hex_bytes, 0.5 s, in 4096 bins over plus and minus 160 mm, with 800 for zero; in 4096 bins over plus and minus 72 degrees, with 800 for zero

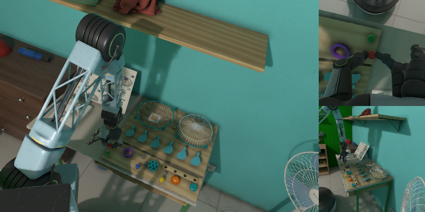R -125 1092 729, -5 100 2, -97 -5 24, 15, tips 0 -21 175, 30 111 168, 0 18 177, -30 111 168. Camera 1151, 10 71 70, 99 -14 0

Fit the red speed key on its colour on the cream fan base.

719E8876E80B81E59DFE3800800800800790845800800800800790845
